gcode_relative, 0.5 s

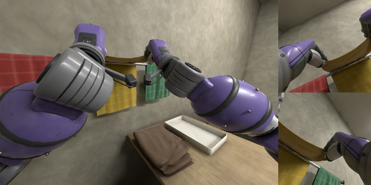R 630 -32 533, 95 31 -10, 10 3 99, 0, tips 14 45 121, 17 55 125, 3 52 124, -13 49 122. L 537 129 534, 95 31 -10, -10 -3 -99, 0, tips 10 -44 123, 21 -47 124, 3 -53 127, -12 -47 122. Base. Head 0 12. Camera 208 -1 465, 98 0 -20, 0 -100 0

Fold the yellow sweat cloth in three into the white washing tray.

T1 G91 G1 X0.1 Y0.0 Z0.2 A0.1 B0.1 C0.2 S0.0
M100 (base) -99.3 77.4 -9.2
